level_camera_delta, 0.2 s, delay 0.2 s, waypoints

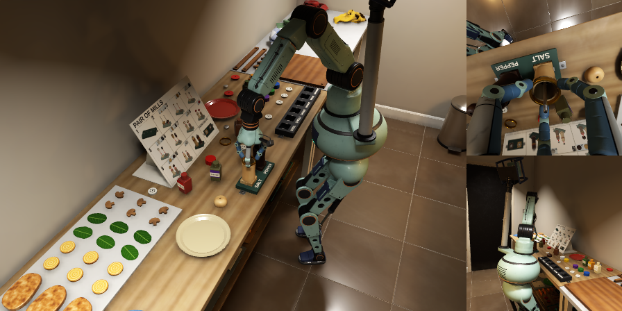R 54 959 1172, 0 100 -1, -94 0 -34, 48, tips 0 -30 146, 28 16 146, -30 17 146. Base. Camera 1088, -1 63 78, 100 1 0

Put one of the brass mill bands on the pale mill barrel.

R500503499500517500486t500510496i485493495m513492496 B499501499
